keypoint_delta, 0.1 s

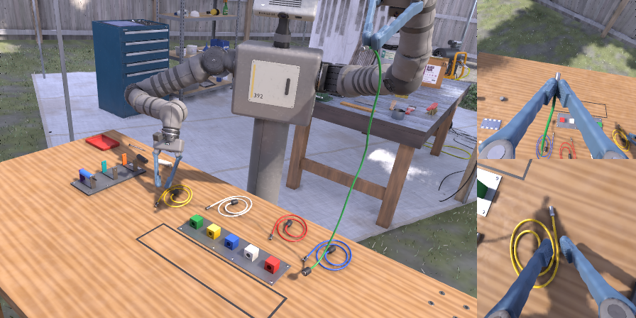R -206 670 1123, -7 88 -46, -99 0 14, 14. L 259 86 725, -48 62 -63, -80 0 61, 0. Camera 712, 4 44 90, 100 -9 0

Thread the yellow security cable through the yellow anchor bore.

R500500500500500500500500500 L500500500504500497497500503
